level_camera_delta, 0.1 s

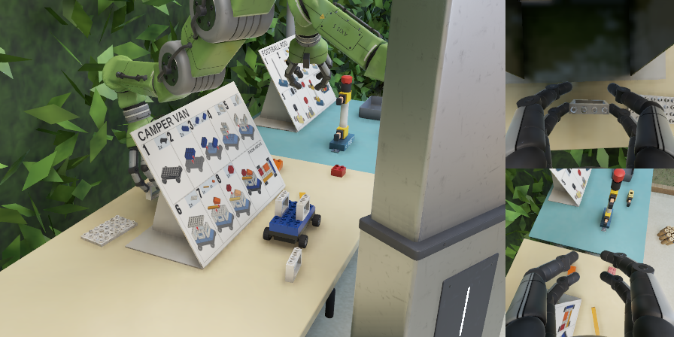R 147 369 1406, 10 82 56, 98 0 -18, 32, tips 18 -24 147, 18 24 147, -18 24 147, -18 -24 146. L -214 553 1191, 30 94 -18, -48 -1 -87, 51, tips 18 34 146, 18 -34 146, -18 -38 147, -18 37 147. Base. Camera 629, 0 40 92, 100 0 0

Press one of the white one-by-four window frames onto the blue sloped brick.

R500500500t500500500i500500500m500500499r500500500 L497480505501518500501t500500500i500500500m500516497r500485497 B500500500
